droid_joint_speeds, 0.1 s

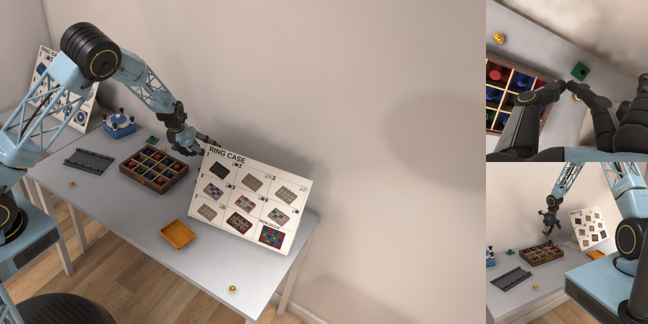R joints 22 39 17 107 -35 17 88, 797 -116 911, 36 -6 -93, 36 -91 20, 0, tips 0 -13 176, 30 124 157, 0 9 179, -30 119 162. Torso joints 508. Camera -209 -905 1987, 67 35 -65, 54 -83 11

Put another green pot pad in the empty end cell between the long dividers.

[0.32, 0.14, 0.31, -0.37, 0.24, 0.44, -0.25, 0.91, 0.000, -0.036, -0.009, 0.000, 0.000, 0.000, 0.000, 0.039, -0.009, 0.000, 0.000, 0.000, -0.001]
